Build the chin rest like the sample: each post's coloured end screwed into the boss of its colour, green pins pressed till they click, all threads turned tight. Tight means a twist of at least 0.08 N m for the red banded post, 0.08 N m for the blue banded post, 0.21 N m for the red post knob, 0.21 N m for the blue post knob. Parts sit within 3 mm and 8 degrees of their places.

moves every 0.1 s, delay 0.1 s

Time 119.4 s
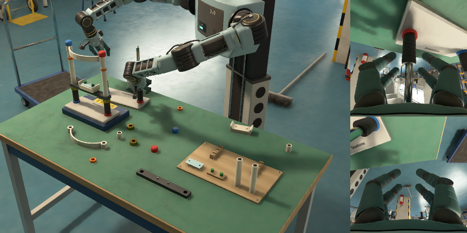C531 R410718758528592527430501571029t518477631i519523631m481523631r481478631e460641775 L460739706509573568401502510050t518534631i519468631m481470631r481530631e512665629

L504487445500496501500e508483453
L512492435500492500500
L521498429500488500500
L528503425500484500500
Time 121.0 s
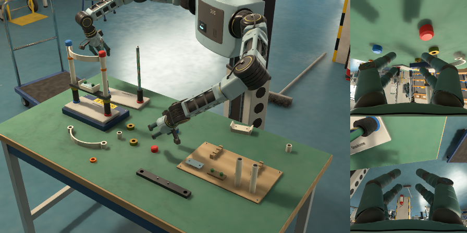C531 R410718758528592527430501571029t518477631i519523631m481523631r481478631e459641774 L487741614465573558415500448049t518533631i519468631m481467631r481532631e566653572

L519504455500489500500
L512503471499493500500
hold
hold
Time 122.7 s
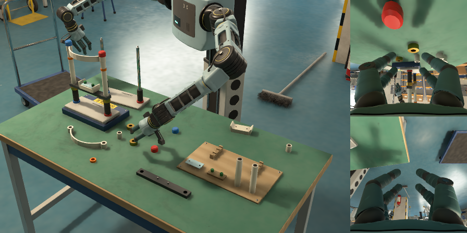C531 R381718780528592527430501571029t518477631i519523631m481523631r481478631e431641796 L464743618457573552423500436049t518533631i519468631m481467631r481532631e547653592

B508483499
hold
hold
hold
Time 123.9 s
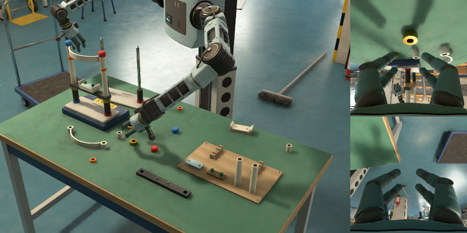C531 R374718785528592527430500572029t518477631i519523631m481523631r481478631e424641802 L457743623457573553423500437048t518532631i519468631m481468631r481532631e539653597

L499528499t500494499i500510498m500510498r500491498
L501519500t500500501i500499500m500499500r500501500
Lt500501501r500502501
L501503501
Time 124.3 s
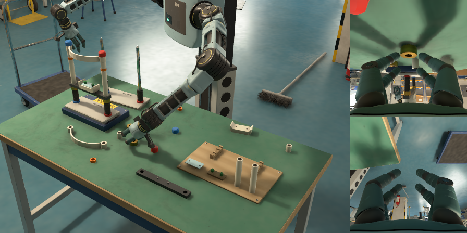C531 R374718785528592527430500572029t518477631i519523631m481523631r481478631e424641802 L456752623457573553423500437036t518527631i519475630m481475630r481526630e535658599

Lt500501500
hold
L501500500
Lt500487500i500511501m500511501r500488500
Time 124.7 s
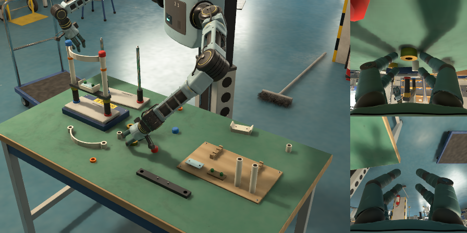C531 R374718785528592527430500572029t518477631i519523631m481523631r481478631e424641802 L456753623457573553423500437042t518530631i519471631m481471631r481529631e534659599

L500500500t500488500
L500501500t500492500i500511500m500511500r500489500
L500501500t500493497i500512496m500510496r500490496
Lt500484493i500526489m500521490r500479490
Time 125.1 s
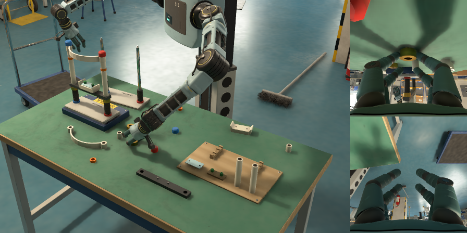C531 R374718785528592527430500572029t518477631i519523631m481523631r481478631e424641802 L456753623457573553423500437029t518522632i519476632m481482631r481518631e534659599

Lt500479490i500533483m500526485r500474485
Lt500481492i500532485m500518490r500482490
Lt500478491i500535483m500515492r500485492
L500493501i500536483m500516492r500484492
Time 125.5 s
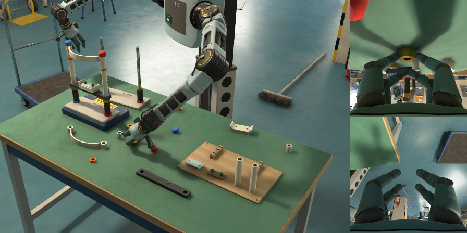C531 R374718785528592527430500572029t518477631i519523631m481523631r481478631e424641802 L456753623457573553423500437026t518519630i519477631m481494625r481505625e534659599

L500478503500501500500i500536482
L500462514500504500500t500481492i500533485m500513493r500487493
L501449530500508500500t500487496i500524491m500505498r500496498
L502443545500512500500t500490498i500520494m500501500r500499500
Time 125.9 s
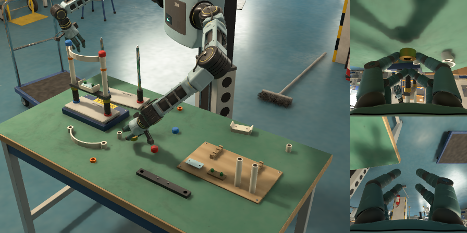C531 R374718785528592527430500572029t518477631i519523631m481523631r481478631e424641802 L456746625458573554421500438026t518519630i519477631m481494626r481505626e536656598

L503441555500515500500t500487496i500523491m500504498r500496498
L503441559500517500500t500485495i500526490m500507497r500493497e496475498
L503441561501517500500t500483494i500527489m500509496r500491496e493475498
L502441562501517500500t500482493i500529487m500511494r500489494
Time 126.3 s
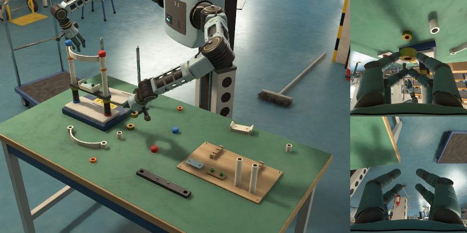C531 R374718785528592527430500572029t518477631i519523631m481523631r481478631e424641802 L457727643467574559413500452027t518520631i519477631m481494627r481506626e538647596

L503441563501518500500t500480492i500531486m500512493r500488493
L503441563501518500500t500481493i500530487m500511494r500489494
L503441563501518500500
L503441562501517500500
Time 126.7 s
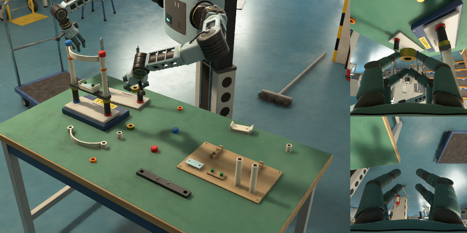C531 R374718785528592527430500572029t518477631i519523631m481523631r481478631e424641802 L457708663479573565405500469026t518520631i519477631m481494626r481505626e534639597

L503441562500517500500e462471510
L503441562500517500500
L503442563501518500500
L503443562501517500500
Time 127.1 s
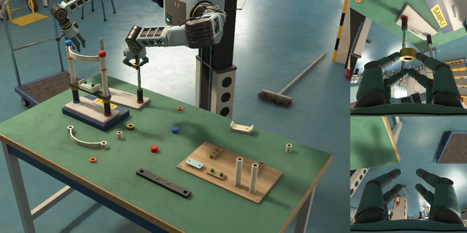C531 R374718785528592527430500572029t518477631i519523631m481523631r481478631e424641802 L458689683491574567401500487026t518520631i519477631m481494626r481505626e523630599

L503444560501517500500
L503457551501514500500t500482494i500529488m500510495r500490495
L503478540502511500500
L502495525502507500500
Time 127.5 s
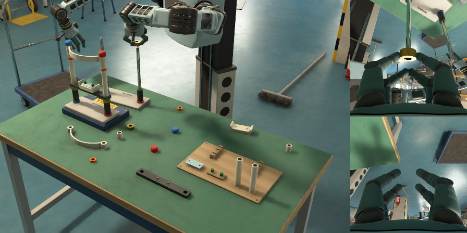C531 R374718786528592527430500572029t518477631i519523631m481523631r481478631e424641802 L459673702504574567400500505026t518520631i519477631m481494626r481505626e509621607

L502502513
hold
Lt500483494i500528488m500509495r500491495
hold
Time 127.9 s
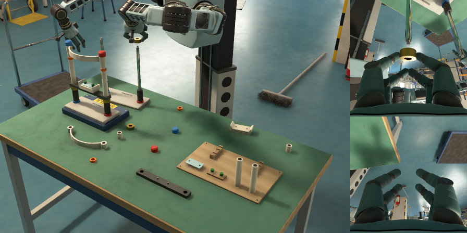C531 R374718785528592527430500572029t518477631i519523631m481523631r481478631e424641802 L459673707507573568401500510026t518520631i519477631m481494626r481506626e503621610

hold
L501501499
L501503499
L501505499
L502506499500500499500
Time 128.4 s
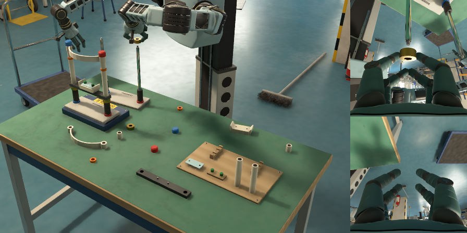C531 R374718786528592527430501572029t518477631i519523631m481523631r481478631e424641802 L459674707507573568400500510027t518520631i519477631m481494626r481506626e503621610

L502507499
L501507499
L501507499
L501507500
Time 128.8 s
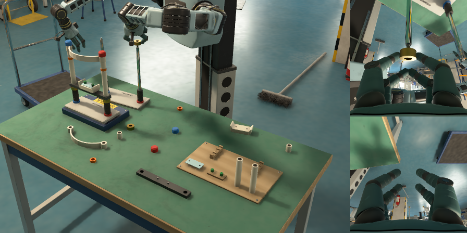C531 R374718785528592527430501572029t518477631i519523631m481523631r481478631e424641802 L459676706508573568400501510027t518520631i519477631m481494626r481506626e503622610

L502507500
L502507500
L502507499
L502507499
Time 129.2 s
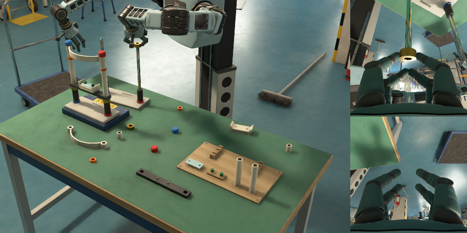C531 R374718785528592527430501572029t518477631i519523631m481523631r481478631e424641802 L459678707508573568401501510027t518520631i519477631m481494626r481506626e502623610

L502507499
L502505500
hold
hold
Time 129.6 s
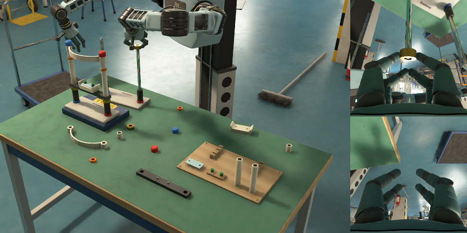C531 R374718785528592527430500572029t518477631i519523631m481523631r481478631e424641802 L459681706507573568401501510027t518520631i519477631m481494626r481506626e502624610

hold
L501514500e496505501
L501530500e493511501
L501547500e490519501
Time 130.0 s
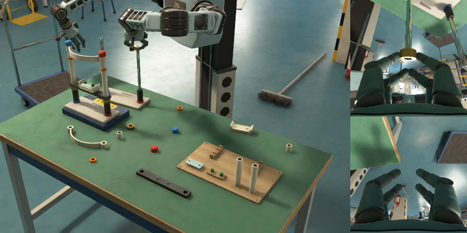C531 R374718785528592527430500572029t518477631i519523631m481523631r481478631e424641802 L459683706508573568401501510027t518520631i519477631m481494626r481506626e501624610

L502557500e487525504
L502563500e486530505
L502565500e486533506
L502565500e487536506
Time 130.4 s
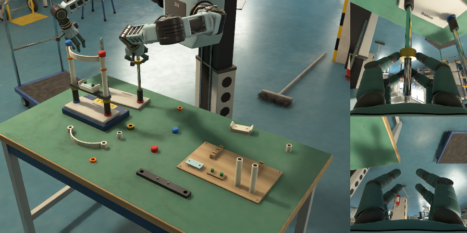C531 R374718785528592527430500572029t518477631i519523631m481523631r481478631e424641802 L459701706508573568401501510027t518520631i519477631m481494626r481506626e498632611

L502565500e488536508
L502560500e490536509
L502553501e492533509
L502542501e495526507
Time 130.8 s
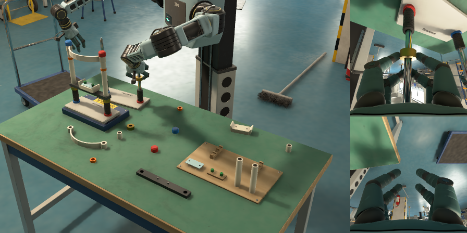C531 R374718785528592527430500572029t518477631i519523631m481523631r481478631e424641802 L459722706508573568401501510027t518520631i519477631m481494626r481506626e494643614

L502531500e496521507
L502519500e498513504
Le499506502
hold
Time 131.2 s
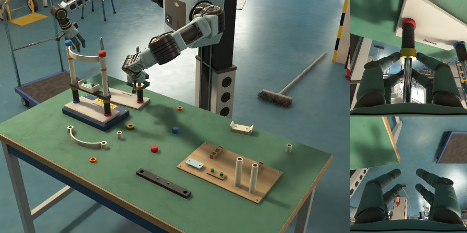C531 R374718785528592527430501572029t518477631i519523631m481523631r481478631e424641802 L459732706508573568401501510026t518520631i519477631m481494626r481506626e492651616

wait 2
L502500501t500492498i500515496m500504498r500496498
L502501501501500500500t500499500i500499500m500501500r500501500
Lt500502500i500498500m500498500r500502500
Lt500504500i500496500m500496500r500504500
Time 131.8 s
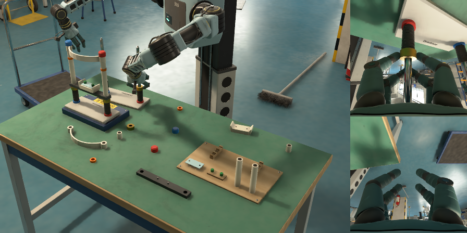C531 R374718785528592527430501572029t518477631i519523631m481523631r481478631e424641802 L459733706507573568401501510029t518522631i519476631m481493627r481507627e492651616

Lt500510500i500490500m500484502r500515502
Lt500514499i500488499m500479503r500521503
Lt500508500i500494500m500481504r500519504
L501498497t500502500m500487503r500513503
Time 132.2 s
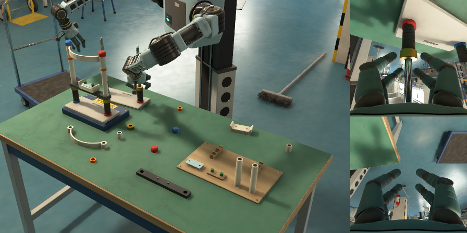C531 R374718786528592527430501572029t518477631i519523631m481523631r481478631e424641802 L460733707508572569401501510050t518533631i519467631m481478629r481522629e492652616

L500495487i500501500m500492501r500508501
L498491474
L497489459
L496490448r500501500
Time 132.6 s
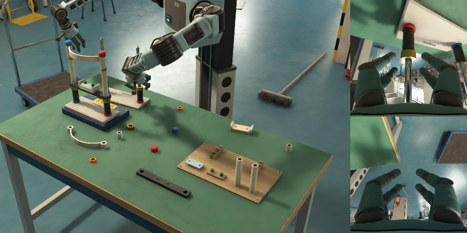C531 R374718786528592527430501572029t518477631i519523631m481523631r481478631e424641802 L459731702507572569401501510050t518533631i519467631m481468631r481532631e495651614

L495497438
L493504431
L492511427
L491515425499500501500
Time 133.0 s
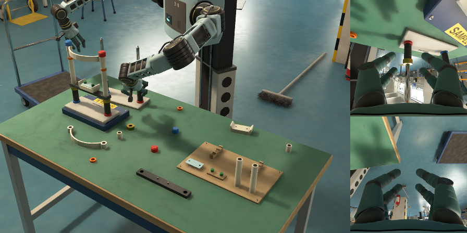C531 R374718785528592527430501572029t518477631i519523631m481523631r481478631e424641802 L456730682507572569400500510050t518533631i519467631m481467631r481533631e505651606

L492518427
L493520434e506510499
L496524451e499512503
L497527470e494514506
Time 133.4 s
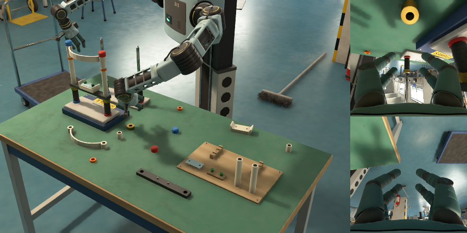C531 R374718785528592527430500572029t518477631i519523631m481523631r481478631e424641802 L453736658507573568400500510050t518533631i519467631m481467631r481533631e512654603

L499521487e494512506
L500512495e495508504
Le497502502
hold
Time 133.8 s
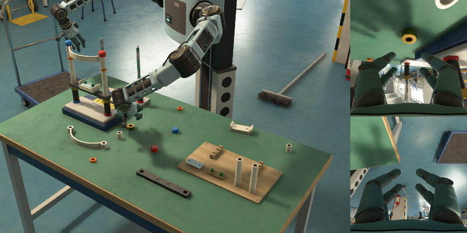C531 R374718785528592527430500572029t518477631i519523631m481523631r481478631e424641802 L452743653507573568400500510050t518533631i519467631m481467631r481533631e511658605

hold
hold
hold
L501511500
L501521500t500494499i500508499m500508499r500492499
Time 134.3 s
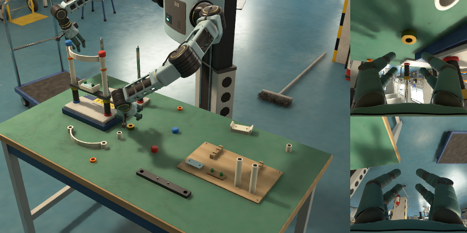C531 R374718785528592527430500572029t518477631i519523631m481523631r481478631e424641802 L452743653507573568400500510050t518533631i519467631m481467631r481533631e510658605

L501529500t500496500i500504500m500503500r500497500
L501528500t500493498i500511498m500511498r500489498
L501520500t500500501i500499500m500499500r500501500
Lt500501501m500498501r500502501
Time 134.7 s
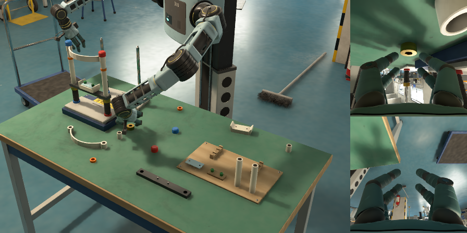C531 R374718785528592527430500572029t518477631i519523631m481523631r481478631e424641802 L452752653507573568400500510037t518527630i519474630m481474630r481526630e508663608

Li500496501
Lt500501500
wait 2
L501500499t500488500i500512500m500512500r500488500
L501501498
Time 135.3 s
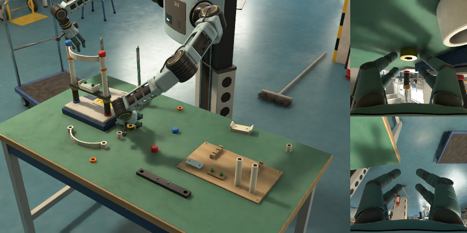C531 R374718785528592527430500572029t518477631i519523631m481523631r481478631e424641802 L452753653507573568400500510043t518529631i519470631m481471631r481529631e508665608

Lt500489500i500512500m500511500r500489500
Lt500494497i500511496m500510496r500491496
Lt500485493i500525489m500521490r500479490
Lt500479490i500533483m500526485r500474485
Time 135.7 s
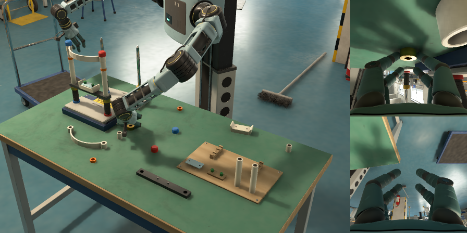C531 R374718786528592527430501572029t518477631i519523631m481523631r481478631e424641802 L452753653507573568400500510028t518521632i519477632m481483631r481517631e508665609

Lt500480491m500520489r500480489
L501498500t500480491i500533483
L502485501
L503468503500499500500t500479491i500534482m500515491r500485491
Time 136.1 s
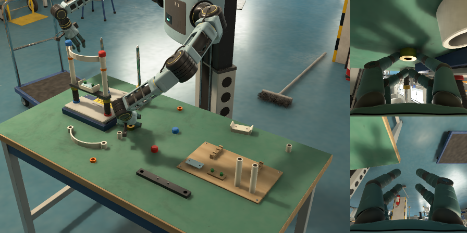C531 R374718785528592527430501572029t518477631i519523631m481523631r481478631e424641802 L452753653507573568400500510026t518520630i519478631m481495625r481505625e508665609

L507447508500497500500t500485494i500527488m500508496r500492496
L511432514501496500500t500491498i500518494m500499501r500501501
L514422520501495500500t500489496i500521492m500502499r500498499e528455480
L516418524501494500500t500485495i500525490m500507497r500493497
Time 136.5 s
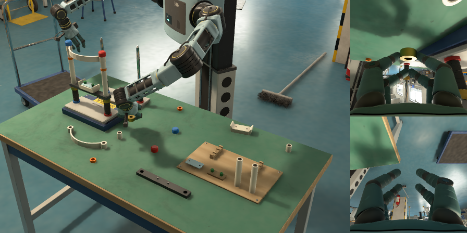C531 R374718785528592527430501572029t518477631i519523631m481523631r481478631e424641802 L453740655505573568400500507027t518521630i519478631m481494626r481506626e513656603

L513418528501493500500t500482493i500528487m500511494r500489494
L509420533501493500500t500480492i500532484m500514492r500486492
L499425540501492500500t500478491i500534482m500516490r500484490
L490430547501492499500t500477490i500536481m500517490r500483490
